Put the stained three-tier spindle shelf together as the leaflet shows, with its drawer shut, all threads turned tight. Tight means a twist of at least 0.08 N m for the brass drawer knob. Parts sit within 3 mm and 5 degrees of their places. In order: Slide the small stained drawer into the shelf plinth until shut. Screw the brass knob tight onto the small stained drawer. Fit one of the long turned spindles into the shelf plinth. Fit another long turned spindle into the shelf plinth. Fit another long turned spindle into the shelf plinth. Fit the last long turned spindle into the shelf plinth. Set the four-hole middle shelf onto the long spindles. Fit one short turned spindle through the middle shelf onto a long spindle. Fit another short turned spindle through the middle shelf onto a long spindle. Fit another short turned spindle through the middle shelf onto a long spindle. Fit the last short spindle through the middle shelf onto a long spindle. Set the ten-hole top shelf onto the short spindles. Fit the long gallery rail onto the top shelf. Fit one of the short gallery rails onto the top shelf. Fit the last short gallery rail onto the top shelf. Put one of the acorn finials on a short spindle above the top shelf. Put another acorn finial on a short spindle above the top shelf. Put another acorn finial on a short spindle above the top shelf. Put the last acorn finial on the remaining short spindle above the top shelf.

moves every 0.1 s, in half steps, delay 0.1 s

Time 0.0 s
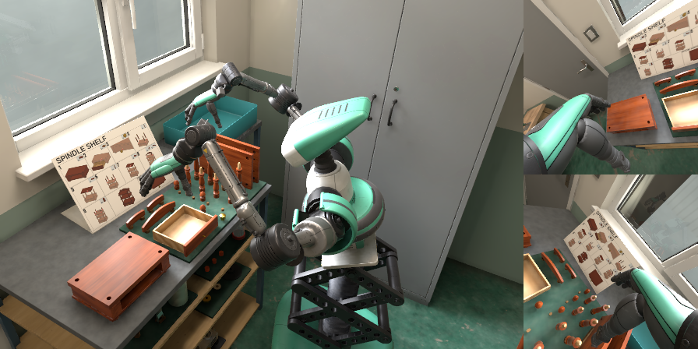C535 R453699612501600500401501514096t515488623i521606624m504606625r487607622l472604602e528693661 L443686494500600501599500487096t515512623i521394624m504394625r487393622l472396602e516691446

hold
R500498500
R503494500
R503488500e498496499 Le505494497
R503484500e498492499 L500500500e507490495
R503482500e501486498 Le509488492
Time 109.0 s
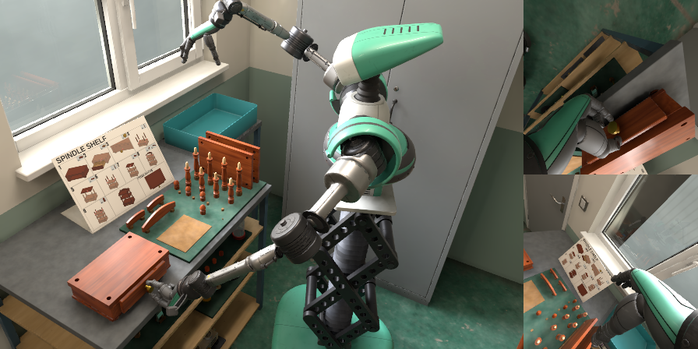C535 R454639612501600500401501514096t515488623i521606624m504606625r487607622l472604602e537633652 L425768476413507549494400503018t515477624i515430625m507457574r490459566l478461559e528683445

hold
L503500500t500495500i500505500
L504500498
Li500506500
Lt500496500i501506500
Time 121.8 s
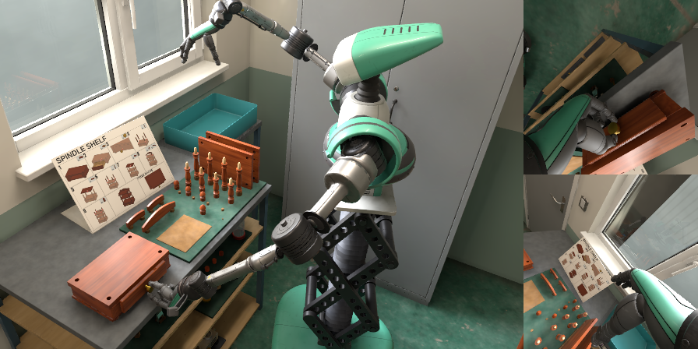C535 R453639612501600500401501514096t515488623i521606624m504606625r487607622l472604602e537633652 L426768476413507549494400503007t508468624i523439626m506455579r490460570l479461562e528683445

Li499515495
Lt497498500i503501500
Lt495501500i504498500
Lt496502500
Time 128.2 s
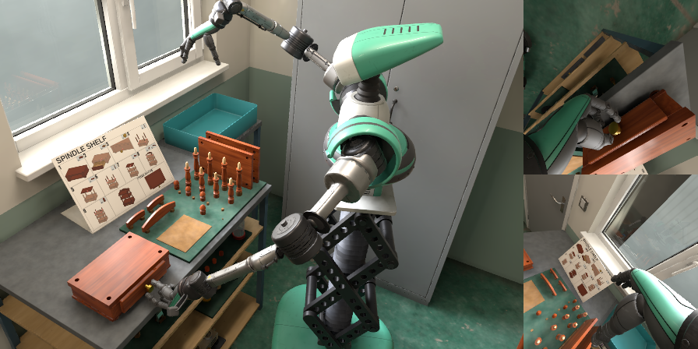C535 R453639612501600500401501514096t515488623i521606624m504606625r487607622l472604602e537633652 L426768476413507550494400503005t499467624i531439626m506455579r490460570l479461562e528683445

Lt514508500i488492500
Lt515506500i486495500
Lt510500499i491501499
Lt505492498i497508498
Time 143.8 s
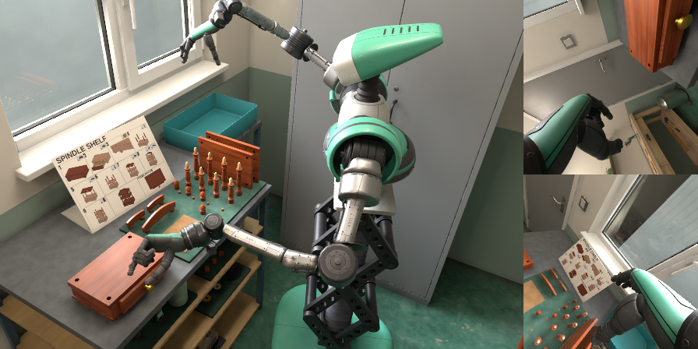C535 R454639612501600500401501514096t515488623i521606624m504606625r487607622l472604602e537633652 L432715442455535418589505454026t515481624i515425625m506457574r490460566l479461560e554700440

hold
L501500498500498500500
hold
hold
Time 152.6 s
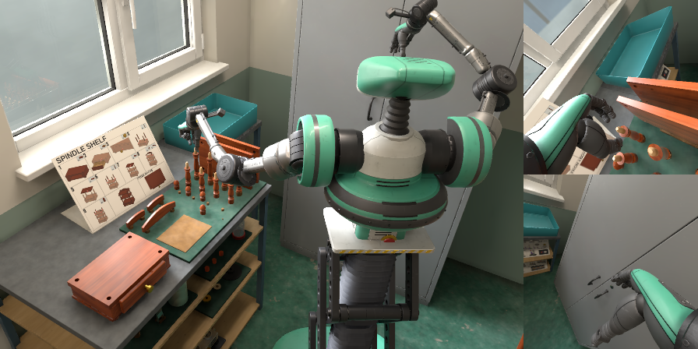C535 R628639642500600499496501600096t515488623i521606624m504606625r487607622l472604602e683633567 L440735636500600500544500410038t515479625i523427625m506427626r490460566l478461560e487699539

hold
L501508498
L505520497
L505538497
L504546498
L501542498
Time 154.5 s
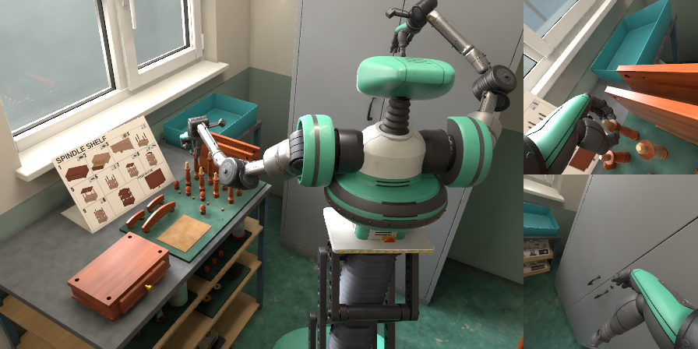C535 R628639642500600499496501600096t515488623i521606624m504606625r487607622l472604602e683633567 L440745635500600500544500410018t516466623i523432624m504434624r490460566l478461560e488702538

Li500505499m500504498
hold
hold
L501488498m501502500
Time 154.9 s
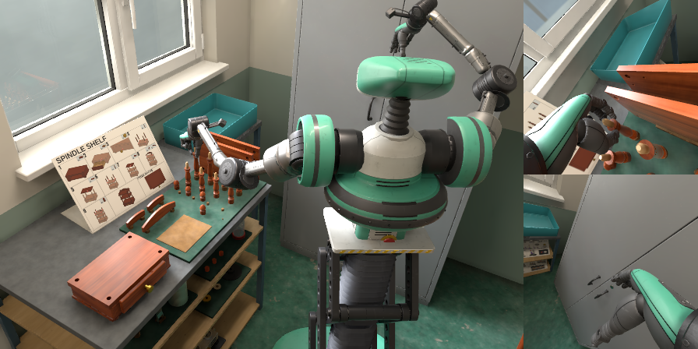C535 R628639642500600499496501600096t515488623i521606624m504606625r487607622l472604602e683633567 L440745635500600500544500410017t516465622i524432624m504436623r490460566l478461560e488701538

L501476498500502500500
L500454500
L498436499502500501500
L492422494507496501500
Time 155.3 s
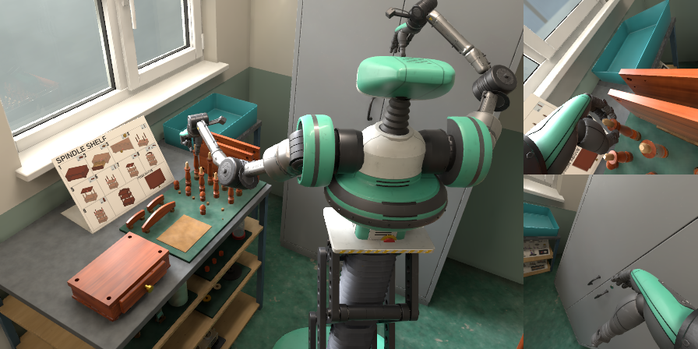C535 R628639642500600499496501600096t515488623i521606624m504606625r487607622l472604602e683633567 L440739635500600500543500410017t516465622i524432624m504435624r490460566l478461560e487700537

L484424487512494502500
L473432479519492505500
L466442472525488507500
L459450462526486506500
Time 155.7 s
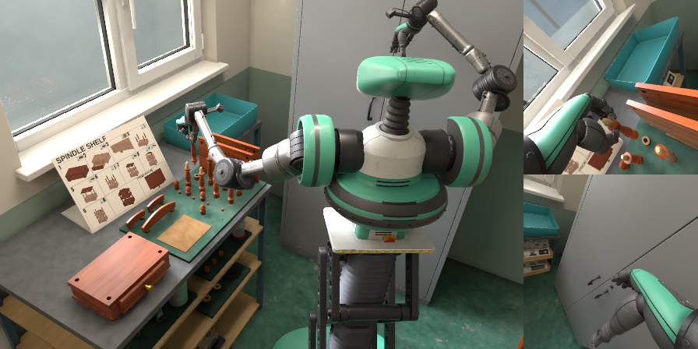C535 R628639643500600499496501600096t515488623i521606624m504606625r487607622l472604602e683633567 L436724632497599511548511413017t516465622i524432624m504435624r490460566l478461560e484701531

L459458452525486504500
L460466442522486505500
L460472435519486502500
L460478425514488498500
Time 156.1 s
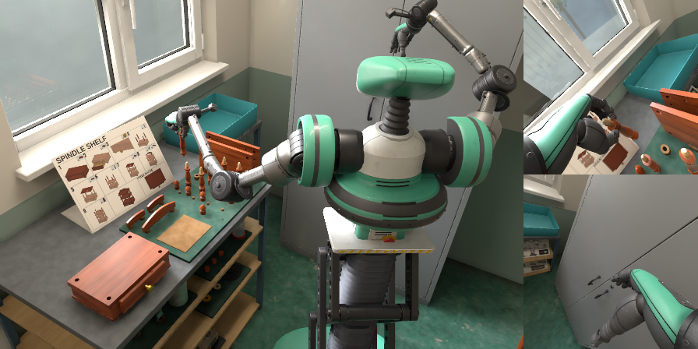C535 R628639642500600499496501600096t515488623i521606624m504606625r487607622l472604602e683633567 L427716623491596527556527422017t516465622i524432624m504435624r490460566l478461560e483706519

L460484416508488496500
L460490406504488495500
L461494399502490494500
L463496393501490493500
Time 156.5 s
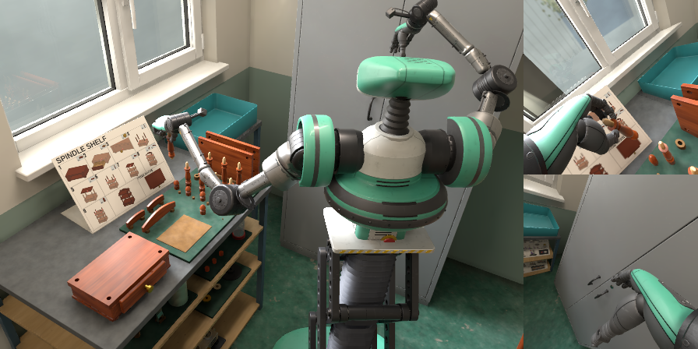C535 R628639642500600499496501600096t515488623i521606624m504606625r487607622l472604602e683633567 L420713608491594532562531428017t516465622i524432624m504435624r490460566l478461560e484708511

L463498393499490492500
L463498393499490492500
L463500393499490489500
L463498393500490490500
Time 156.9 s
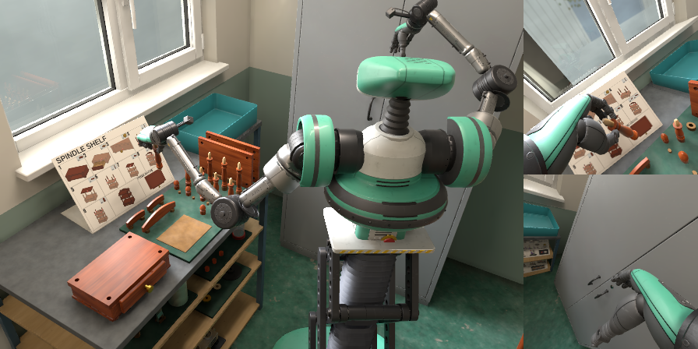C535 R628639642500600499496501600096t515488623i521606624m504606625r487607622l472604602e683633567 L412712586493594533569528433017t516465622i524432624m504435624r490460566l478461560e486711501

L463498393499490492500
L463498393499490492500
L463498393499490492500
L461498392499490492500
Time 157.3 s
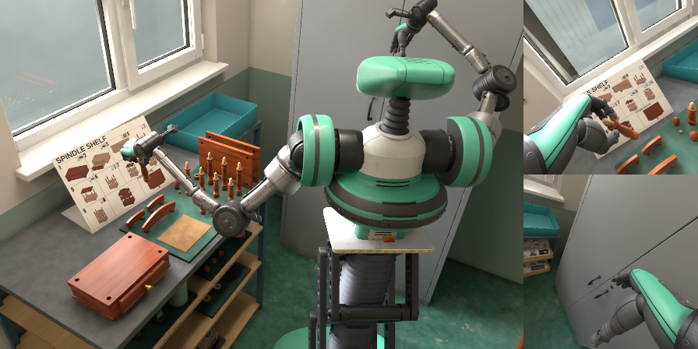C535 R628639642500600499496501600096t515488623i521606624m504606625r487607622l472604602e683633567 L404712564497594533575524438017t516465622i524432624m504435624r490460566l478461560e487711494

L461496392499490492500
L461496395496488492500
L461496395495488493500
L461496395492486494500
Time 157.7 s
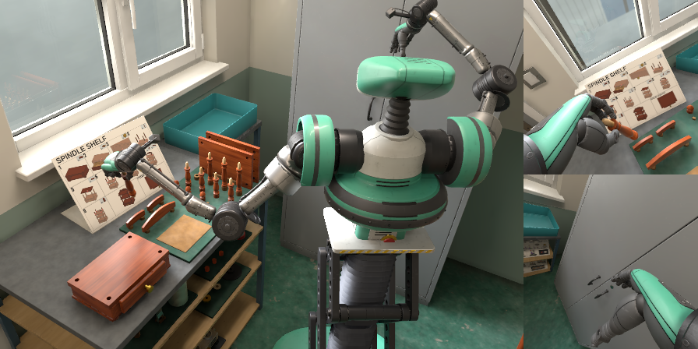C535 R628639642500600499496501600096t515488623i521606624m504606625r487607622l472604602e683633567 L396711542500595533581519444017t516465622i524432624m504435624r490460566l478461560e485708489

L463496393491486495500
L464494394488484496500
L463494396487484497500
L463494396484482497500
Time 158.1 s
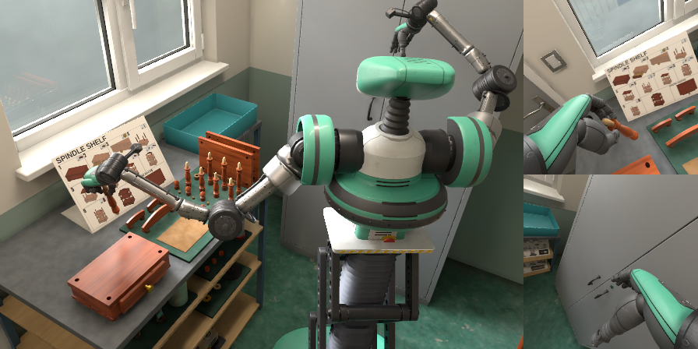C535 R628639642500600499496501600096t515488623i521606624m504606625r487607622l472604602e683633567 L388711520501596527586513451017t516465622i524432624m504435624r490460566l478461560e482703484

L463494396481482498500
L463494396478482498500
L463494399478482498500
L466500406480482499500
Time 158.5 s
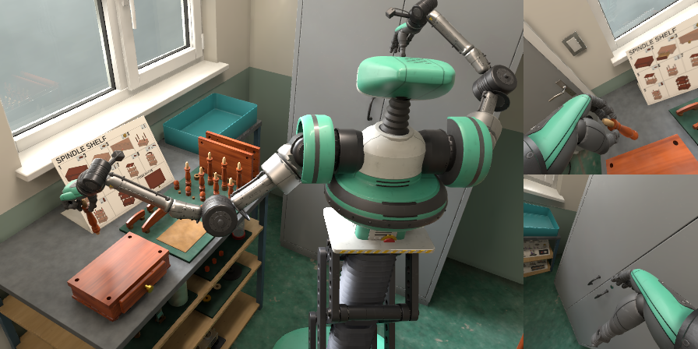C535 R628639642500600499496501600096t515488623i521606624m504606625r487607622l472604602e683633567 L379710495501599514593505463017t516465622i524432624m504435624r490460566l478461560e477693479

L470508417482484501500
L475520432484486500500
L481530447487490500500
L486542463492492501500
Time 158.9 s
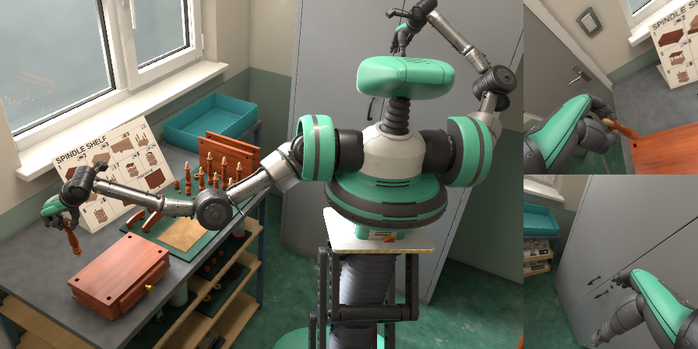C535 R628639642500600499496501600096t515488623i521606624m504606625r487607622l472604602e683633567 L373711480500600505596501471017t516465622i524432624m504435624r490460566l478461560e475688477

L492548478494496501500
L498542490
L500528497
L500514500
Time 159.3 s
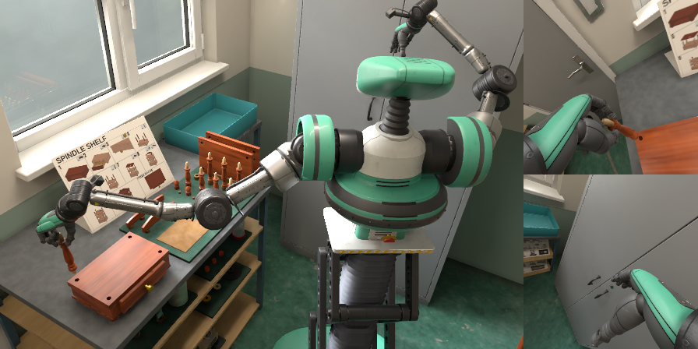C535 R628639642500600499496501600096t515488623i521606624m504606625r487607622l472604602e683633567 L371720475501600501597499474017t516465622i524432624m504435624r490460566l478461560e475688477

L500506500
hold
hold
hold
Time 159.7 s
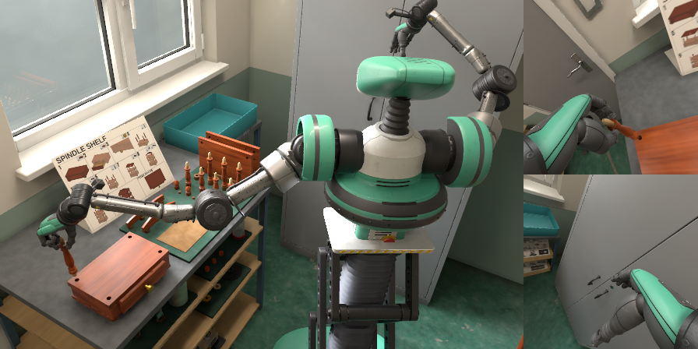C535 R628639642500600499496501600096t515488623i521606624m504606625r487607622l472604602e683633567 L371722475500600500597500474017t516465622i524432624m504435624r490460566l478461560e475689477

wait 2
L503500500499500502500
L504504501500500503500
L506508502499500504500
L506508502499500504500
L507508501499500504500
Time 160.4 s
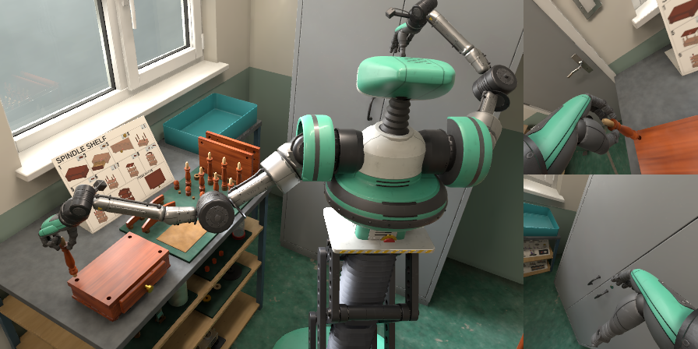C535 R628639642500600499496501600096t515488623i521606624m504606625r487607622l472604602e683633567 L372724475498600499597502474017t516465622i524432624m504435624r490460566l478461560e477692477

L507508501502500504500
L507508501502500504500
L507508501500500503500
L506508499500500503500
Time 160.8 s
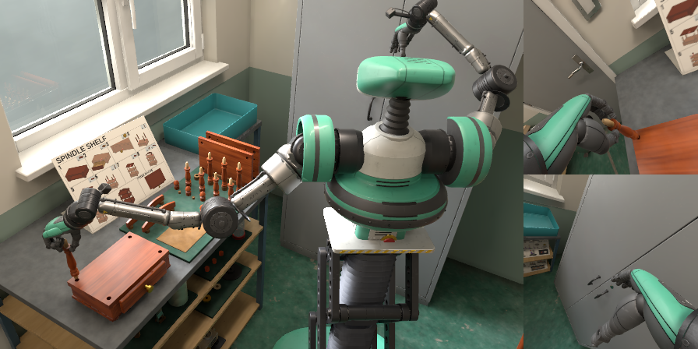C535 R628639642500600499496501600096t515488623i521606624m504606625r487607622l472604602e683633567 L373725475495600500597505474017t516465622i524432624m504435624r490460566l478461560e480696476

L503508500
L500506500
L500506500
L500506500
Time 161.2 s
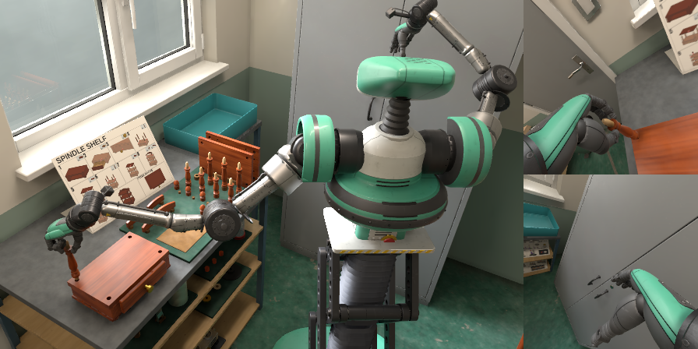C535 R628639642500600499496501600096t515488623i521606624m504606625r487607622l472604602e683633567 L374727475494600500597506475017t516465622i524432624m504435624r490460566l478461560e481697476

L500506500
L500508500
L500510500
L501510498
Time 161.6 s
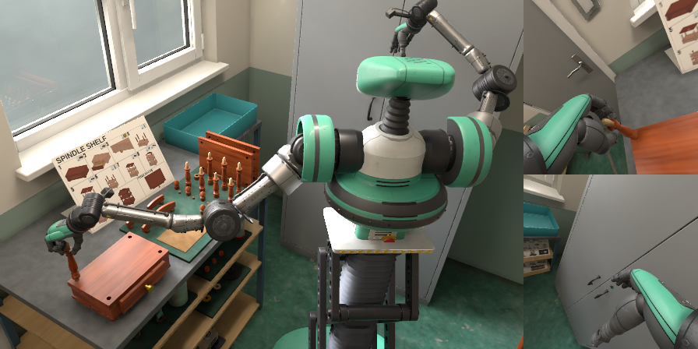C535 R628639642500600499496501600096t515488623i521606624m504606625r487607622l472604602e683633567 L374728475494600500597506475017t516465622i524432624m504435624r490460566l478461560e481697476

L501510498
L500510500
L500508500
L500506500
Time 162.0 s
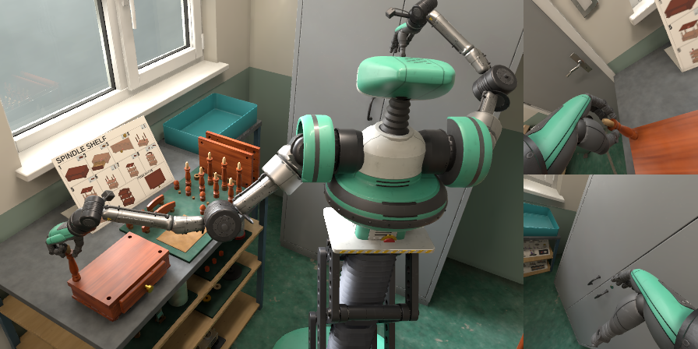C535 R628639642500600499496501600096t515488623i521606624m504606625r487607622l472604602e683633567 L374731475494600500597505475017t516465622i524432624m504435624r490460566l478461560e481697477

L500504500
L500504500
L500500500
hold
hold
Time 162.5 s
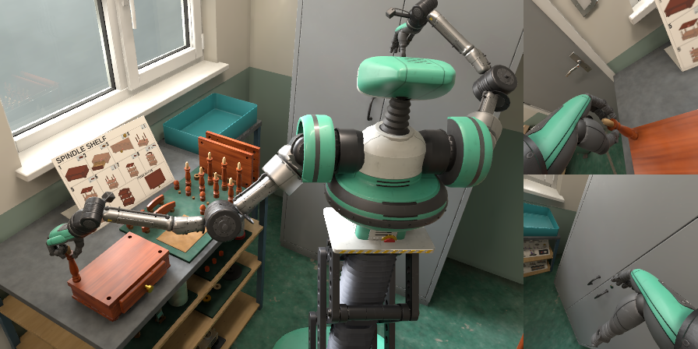C535 R628639642500600499496501600096t515488623i521606624m504606625r487607622l472604602e683633567 L374732475494600500597506475017t516465622i524432624m504435624r490460566l478461560e481698477

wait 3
L500498500t500494498i499504499m500502499
Lt500498500i500501500m500501500
L500496500t500501500i500499500m500499500
L500494500t500501500i500499500
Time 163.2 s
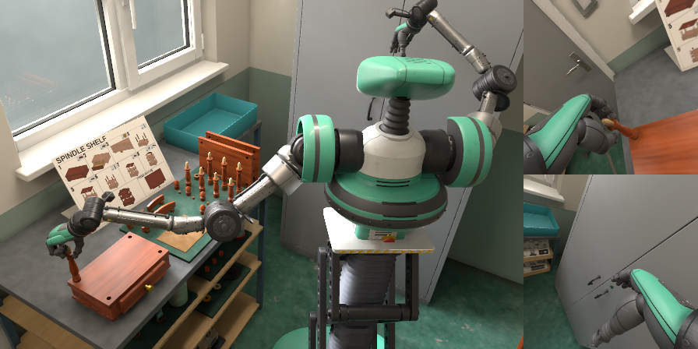C535 R628639642500600499496501600096t515488623i521606624m504606625r487607622l472604602e683633567 L374731475494600500597505475018t516466623i524431625m504434624r490460566l478461560e481698477

L500488500t500502500i500498500m500498500
L500476500t500502500i500498500m500497500
L500456500t500503500i500496500m500496500
L503440503t500508501
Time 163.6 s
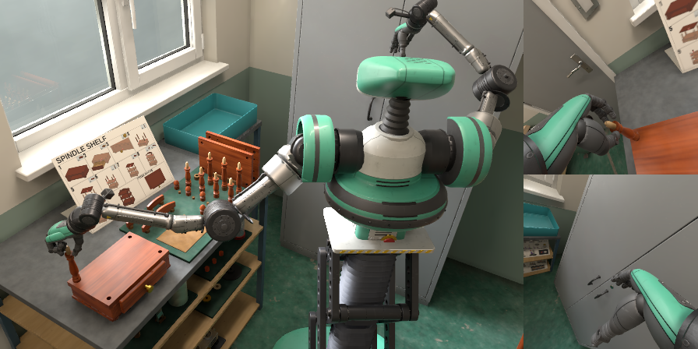C535 R628639642500600499496501600096t515488623i521606624m504606625r487607622l472604602e683633567 L374726475494600500597506475024t516468623i524428625m504431624r490460566l478461560e480696476

L509434515499502502500t499509501i500499501m501497501
L515440530498504499500t499508501i500501501m502498501
L526458551498508499500
L536476570500512500500m501499500
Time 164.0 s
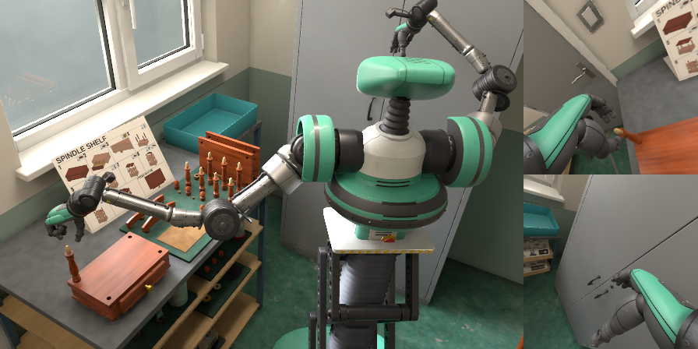C535 R628639642500600499496501600096t515488623i521606624m504606625r487607622l472604602e683633567 L376715479494600499596505473035t515477624i524427625m506428625r490460566l478461560e480695475

L546494586501514498500t500501500
L550504597500516497500m500499500
L552508601500516497500
L552508601500516497500
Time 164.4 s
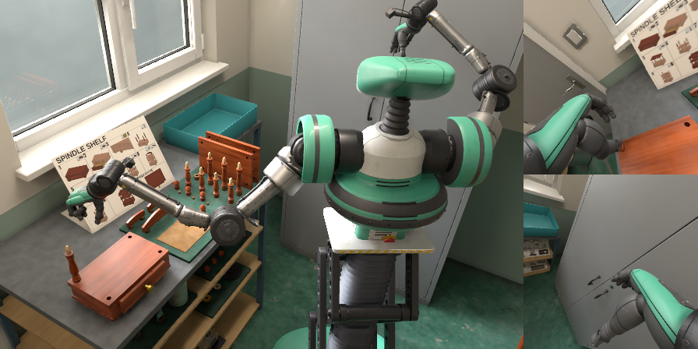C535 R628639642500600499496501600096t515488623i521606624m504606625r487607622l472604602e683633567 L387714499494600499592505462036t515478624i524427626m506427625r490460566l478461560e485704478

L552508601503516497500
L552508601503518497500
L552508601501518498500
L552508601500516497500
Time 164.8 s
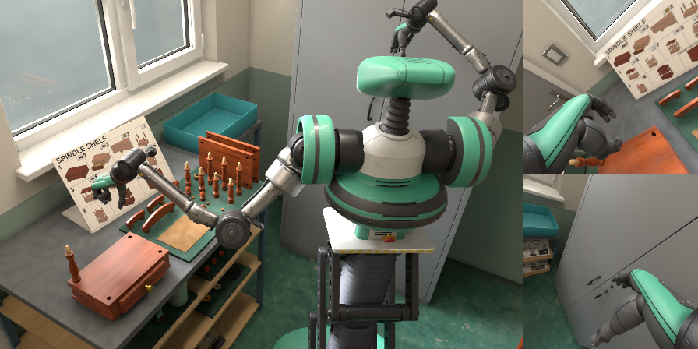C535 R628639642500600499496501600096t515488623i521606624m504606625r487607622l472604602e683633567 L397715517495600500588504453036t515478624i524427626m506427625r490460566l478461560e488708480

L552508601500516497500
L552508601501516498500
L552508601501516498500
L552506598501518498500e495502516
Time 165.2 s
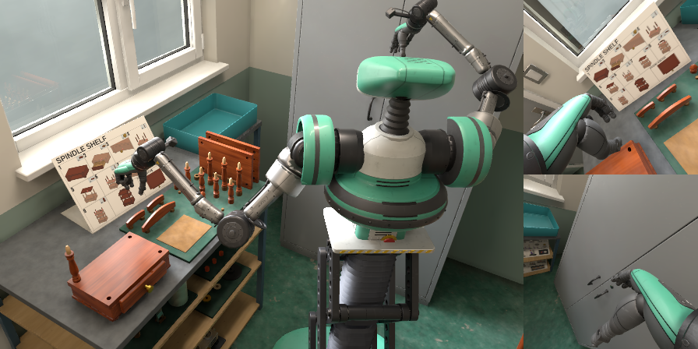C535 R628639642500600499496501600096t515488623i521606624m504606625r487607622l472604602e683633567 L409717540496600500581503442036t515478624i524427626m506427625r490460566l478461560e490711485

L552506598500518497500
L552506598500516497500
L551504600501516498500
L551506600501516498500
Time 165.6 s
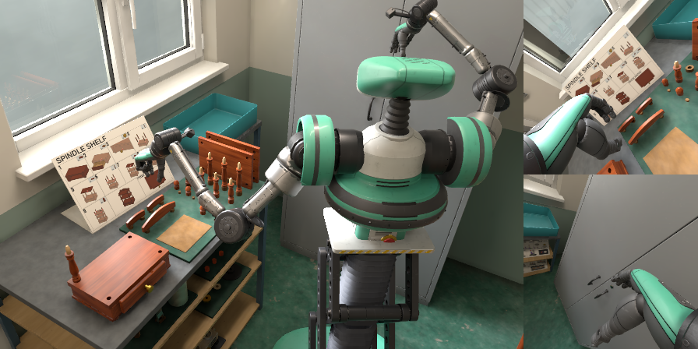C535 R628639642500600499496501600096t515488623i521606624m504606625r487607622l472604602e683633567 L420718561497600499574502433036t515478624i524427626m506427625r490460566l478461560e488711490

L551506600501516498500
L552506598501516498500
L552506598501516498500
L552506598501516498500
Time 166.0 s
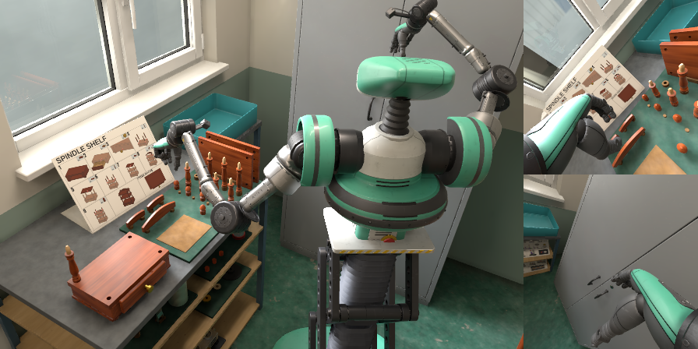C535 R628639642500600499496501600096t515488623i521606624m504606625r487607622l472604602e683633567 L431720581498600499566501425036t515478624i524427626m506427625r490460566l478461560e485710498

L551506600501516498500
L551506600501516498500
L551506600501516498500
L552506598501518498500
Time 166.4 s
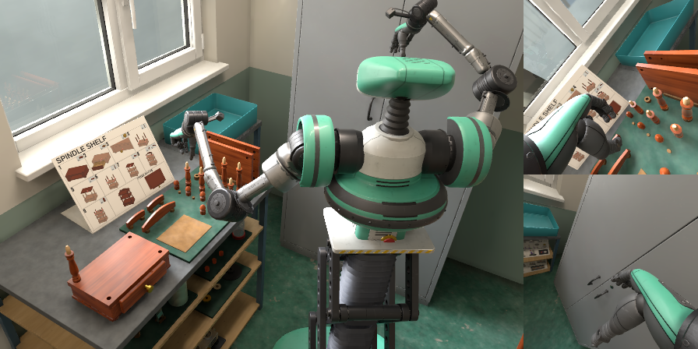C535 R628639642500600499496501600096t515488623i521606624m504606625r487607622l472604602e683633567 L442721602499600499557500418036t515478624i524427626m506427625r490460566l478461560e482707509

L550510594501516498500
L547514589501514498500
L538526577501512498500
L532536562501510498500
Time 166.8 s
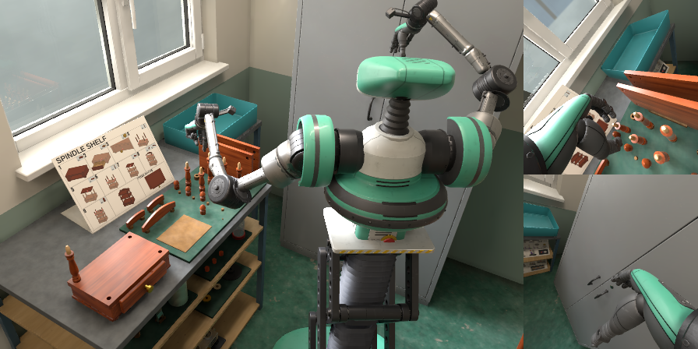C535 R628639642500600499496501600096t515488623i521606624m504606625r487607622l472604602e683633567 L451724618499600499549499413036t515478624i524427626m506427625r490460566l478461560e482705519

L525546546503508500500
L516546531503506500500
L509540515
L503528505
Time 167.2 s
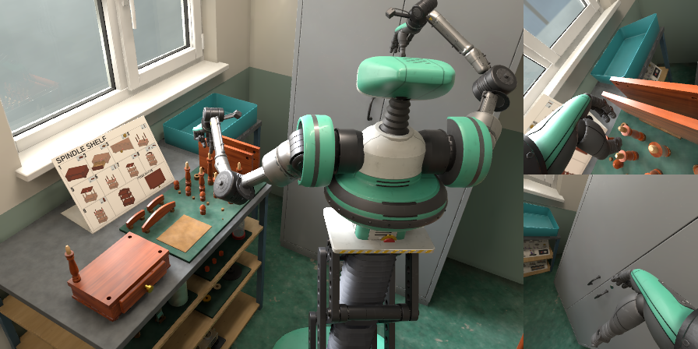C535 R628639642500600499496501600096t515488623i521606624m504606625r487607622l472604602e683633567 L455733627500600499544499410036t515478624i524427626m506427625r490460566l478461560e485706525

L500514500
hold
hold
hold
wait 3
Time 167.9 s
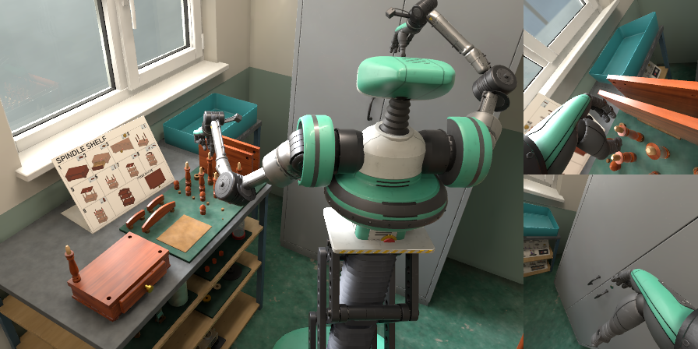C535 R628639642500600499496501600096t515488623i521606624m504606625r487607622l472604602e683633567 L455735627500600500544500410036t515478624i524427626m506427625r490460566l478461560e486707525

L501508498
L501520498
L501534498
L501542498
L501538498
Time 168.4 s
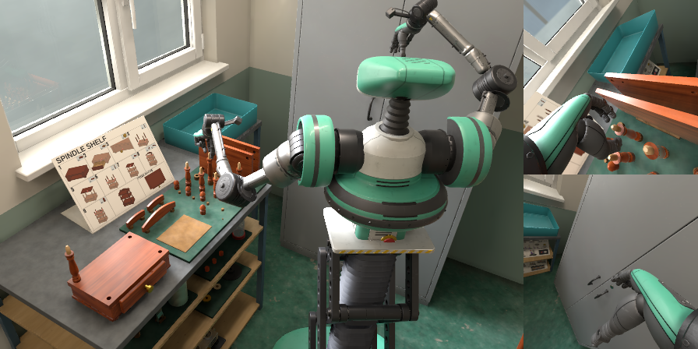C535 R628639642500600499496501600096t515488623i521606624m504606625r487607622l472604602e683633567 L456740627500600499544500410036t515478624i524427626m506427625r490460566l478461560e488709524

L501528498
L500514500
hold
hold
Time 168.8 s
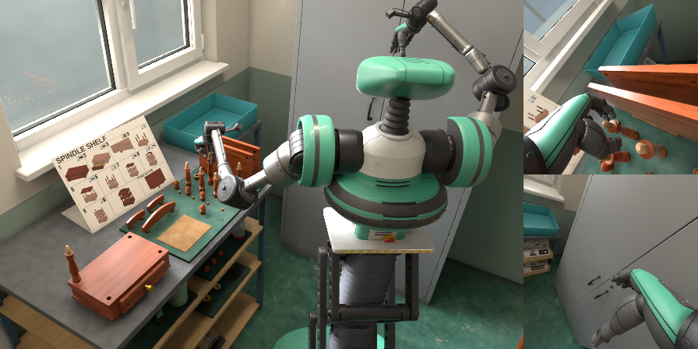C535 R628639642500600499496501600096t515488623i521606624m504606625r487607622l472604602e683633567 L456746627500600499544500410036t515478624i524427626m506427625r490460566l478461560e488709524

hold
Lt500497501i498502501m499502501
Lt500492499i499504499m499504499
Lt501491498i499504499m499504499
Lt501490498i500504499m499504499
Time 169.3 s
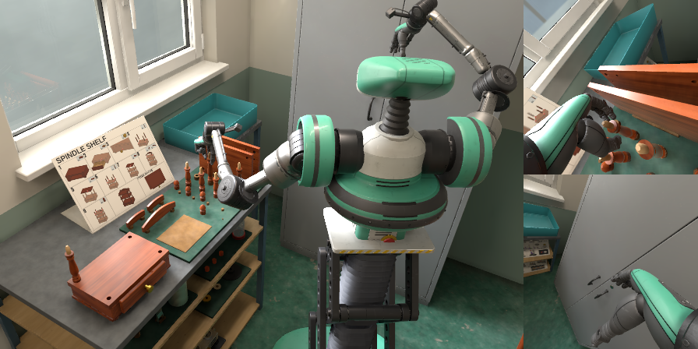C535 R628639642500600499496501600096t515488623i521606624m504606625r487607622l472604602e683633567 L456746627500600500544500410026t515472623i523431625m505431625r490460566l478461560e488709524

Lt501491498i500504499m499504499
Lt501491498i500504499m499504499
Lt501491497i500504499m500504498
Lm500504498
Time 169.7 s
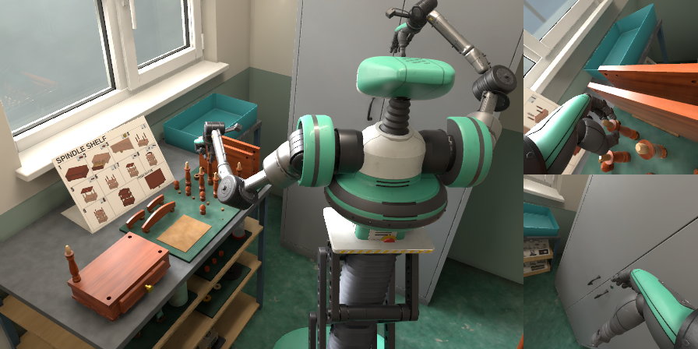C535 R628639642500600499496501600096t515488623i521606624m504606625r487607622l472604602e683633567 L456746627500600500544500410018t516466622i523432625m504434624r490460566l478461560e488709524

hold
Li499505499
hold
hold
L500488500
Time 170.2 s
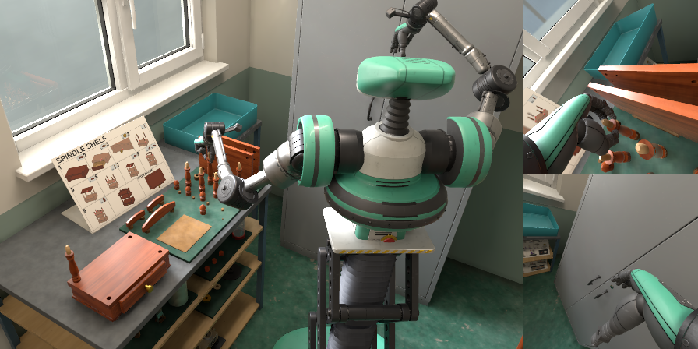C535 R628639642500600499496501600096t515488623i521606624m504606625r487607622l472604602e683633567 L456746627500600500544500410017t516465622i523432625m504435623r490460566l478461560e488709524

L500476500501502498500
L498454499
L498436496503500500500
L491422492507498501500
